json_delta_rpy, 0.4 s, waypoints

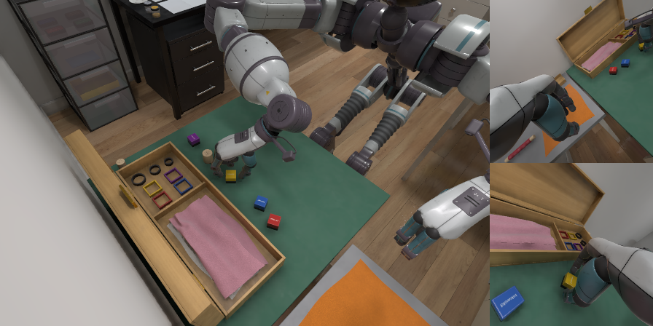R 828 -34 30, 7 -8 -99, 74 -67 11, 25, tips 21 26 153, 22 90 154, 9 55 93. L 715 400 154, -1 0 -100, -98 21 1, 26, tips 21 -35 153, 30 -81 155, 6 -82 155. Base. Camera 1132 334 675, -43 -45 -78, -74 68 2

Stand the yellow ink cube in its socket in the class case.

{"right": {"position": {"x": 0.0, "y": -0.1, "z": -1.0}, "grip": 0.16, "thumb": {"thumb_x": 0.0, "thumb_y": 4.5, "thumb_z": 0.0}, "index": {"index_x": 0.0, "index_y": -4.0, "index_z": 0.0}, "middle": {"middle_x": 0.0, "middle_y": 0.0, "middle_z": 0.1}}, "left": {"position": {"x": 0.3, "y": 0.2, "z": -0.4}, "thumb": {"thumb_x": 0.1, "thumb_y": -0.1, "thumb_z": 0.2}, "index": {"index_x": 0.2, "index_y": -0.6, "index_z": -0.1}}, "base": {"forward": 0.1, "left": 0.2, "turn_left": 0.0}}
